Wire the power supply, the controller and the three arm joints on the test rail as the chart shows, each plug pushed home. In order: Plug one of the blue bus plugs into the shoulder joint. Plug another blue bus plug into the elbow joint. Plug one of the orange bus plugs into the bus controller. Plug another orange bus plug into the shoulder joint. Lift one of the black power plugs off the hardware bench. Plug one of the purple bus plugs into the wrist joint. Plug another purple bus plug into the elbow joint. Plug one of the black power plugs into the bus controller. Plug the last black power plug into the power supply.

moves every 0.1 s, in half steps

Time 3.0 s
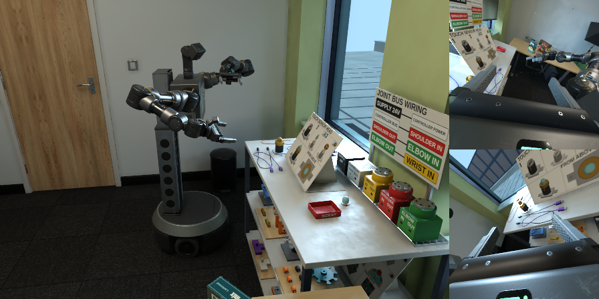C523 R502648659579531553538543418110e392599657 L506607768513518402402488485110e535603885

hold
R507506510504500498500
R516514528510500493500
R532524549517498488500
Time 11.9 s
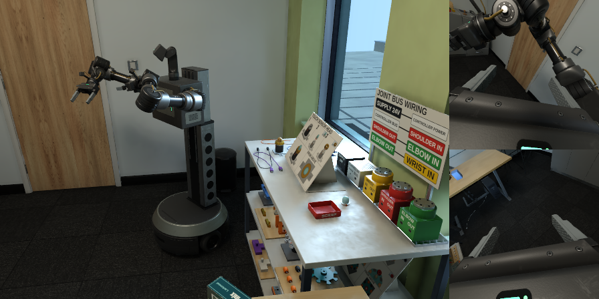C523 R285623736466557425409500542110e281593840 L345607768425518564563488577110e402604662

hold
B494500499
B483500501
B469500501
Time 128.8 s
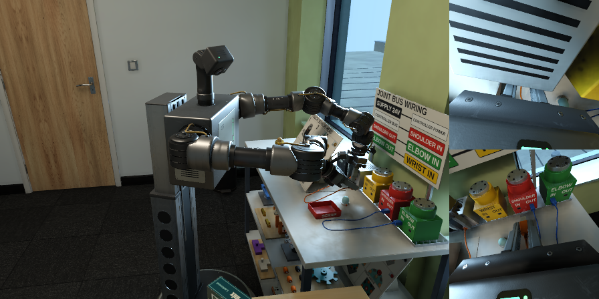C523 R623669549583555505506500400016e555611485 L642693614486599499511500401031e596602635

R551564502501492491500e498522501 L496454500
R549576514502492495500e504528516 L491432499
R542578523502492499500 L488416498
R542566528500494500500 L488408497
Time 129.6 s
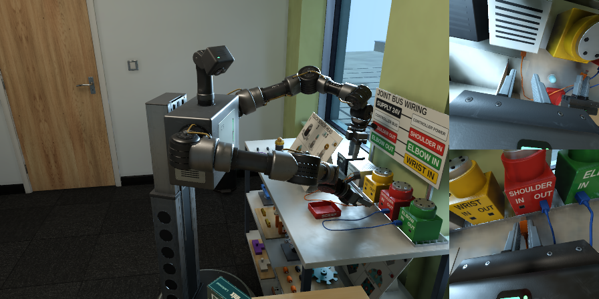C523 R642691555584553510511500401016e556622497 L641661612496600499507499400033e591578643

L517412473501516467500
L516416471500518465500
L515418468498518466500
L509420466498516466500
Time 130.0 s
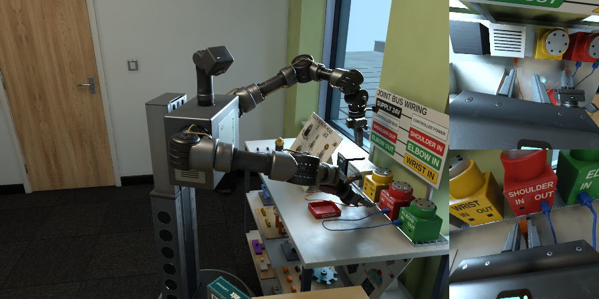C523 R642691555584553510512500401016e556623497 L644644606520598499495500400033e585567648

L506422463497516467500
L501426461496518465500
L498428455494518466500
L491430454492518466500
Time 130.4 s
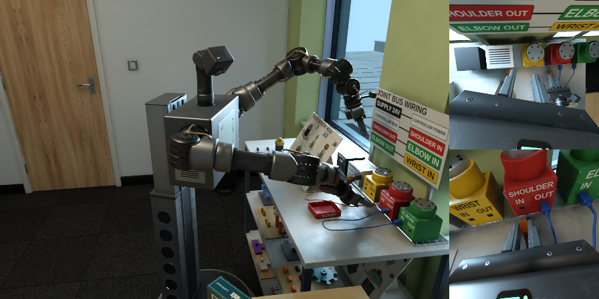C523 R642691555584553510512500401016e556623497 L645629598543590492483500402033e580560652

L485430450493520468500
L477432447491520469500
L469434443491520469500
L455434441489520470500
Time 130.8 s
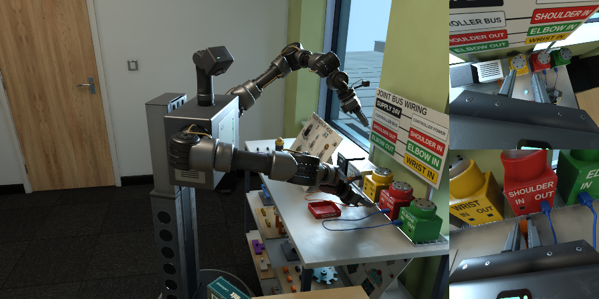C523 R642691555584553510512500401016e556623497 L640615587560578481469500405033e576555656

L442432440487522471500
L432436447490520476500
L427442457493518483500
L440456471496514491500
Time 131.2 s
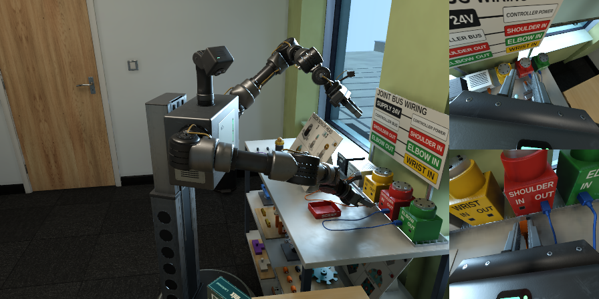C523 R642691555584553510512500401016e556623497 L627602576569564467457500410033e571550659

L456470484496508495500
L478486494497504499500
L492496497500502500500
hold
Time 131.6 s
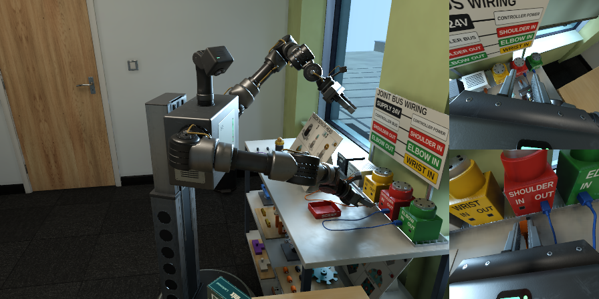C523 R642691555584553510512500401016e556623497 L621598574569562463453500412033e568548660

hold
L500500500
R509498501
R524500501
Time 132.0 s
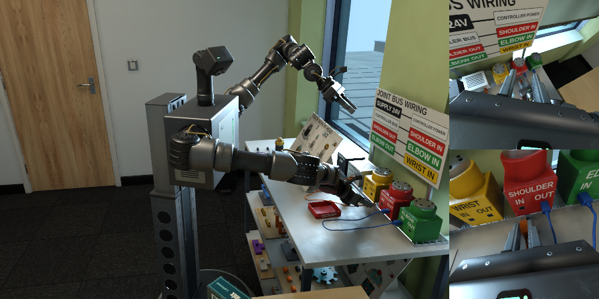C523 R643691555584553510512500401016e556623498 L622598574569562463453500412033e568547659

R531500502
R527500502
R520498502
R516498502
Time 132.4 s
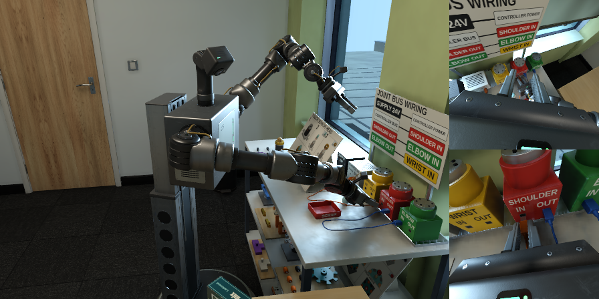C523 R649692556584553510512500401016e556624502 L622598574569562463453500412033e568548659

R513498501
R512500502
R512498502
hold
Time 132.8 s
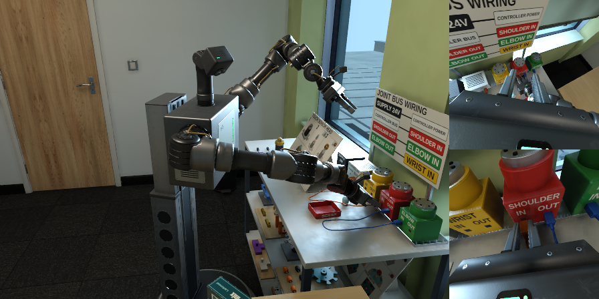C523 R650692556584553510512500401016e556625504 L622598574569562463453500412033e568548659

hold
hold
hold
R506498499
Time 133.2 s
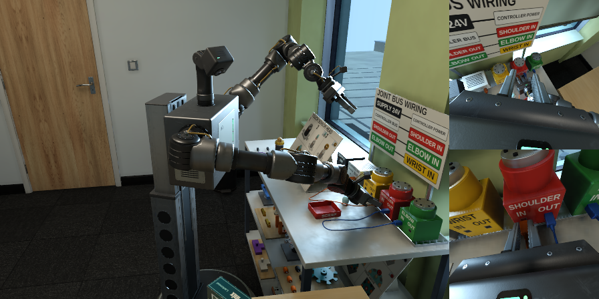C523 R651692556584553510512500401016e556625504 L622598574569562463453500412033e568548659

R513498501
R518498501
R520498500
R520498502
